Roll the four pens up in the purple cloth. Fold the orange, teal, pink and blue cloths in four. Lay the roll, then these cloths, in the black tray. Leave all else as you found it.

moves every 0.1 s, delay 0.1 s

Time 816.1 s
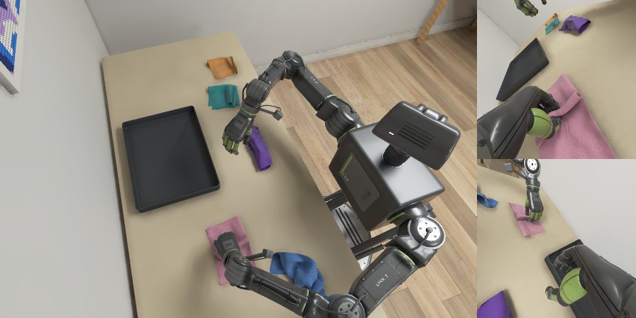C559 R499721398500600500436500424040t515519624i521574625m504574625r488575622l473577610e549697481 L494761316499600502533502406002t516456620i521440624m504437624r488438622l472437610e568713263

L503503496t501492497i499507498m500503499r500503500l501502500
L503503495i499508498
hold
hold
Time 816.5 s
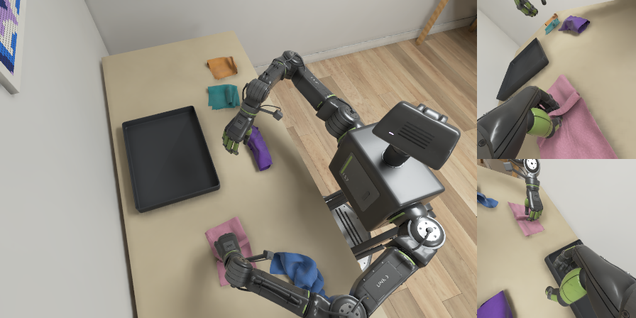C559 R499721398500600500436500424040t515519624i521574625m504574625r488575622l473577610e549697481 L494761315499600502533502406001t516456621i521439624m504439624r488441622l473439610e569713262

Lt501492497i500509498l500501500
Lm500503500
L502504497r500502499
Lt501490496l500501500
Li500509497m500503499
Lr500502500l500501500
hold
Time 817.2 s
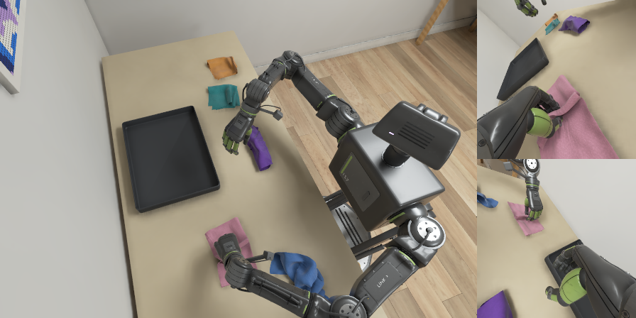C559 R499721398500600500436500424040t515519624i521574625m504574625r488575622l473577610e549697481 L494761315499600502533502406001t516456621i521440625m504440624r488443622l473441610e569713262

Li499509497
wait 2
L502501498
L502498498e498493500
L501493499e499492500
L501488500t501490496l500501500
L502485500
